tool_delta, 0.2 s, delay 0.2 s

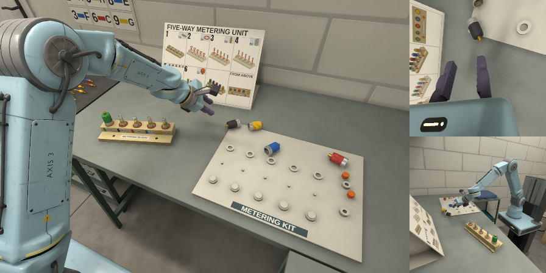R -8 478 602, 63 74 22, 5 25 -97, 36. Base. Camera 599, -4 70 71, 100 5 0

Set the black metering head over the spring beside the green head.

R508509551501506459500 B500500500
